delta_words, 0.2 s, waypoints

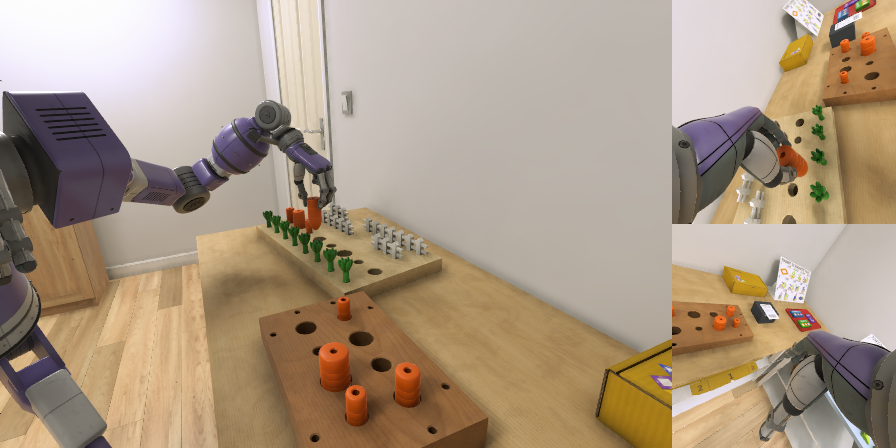R -315 108 296, 0 100 0, 84 0 -55, 96, tips 15 -12 123, 21 106 124, 4 106 125, -13 107 122. L -64 222 820, 0 100 1, -88 -1 47, 26, tips 15 -27 124, 24 -68 125, 6 -67 125, -10 -41 57. Base. Camera 391, -2 32 95, 100 5 0

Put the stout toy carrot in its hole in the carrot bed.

R right 0 L down 3 near 66 cw 9 close 15t501485496i499507498m500507498r500500500 B500500500
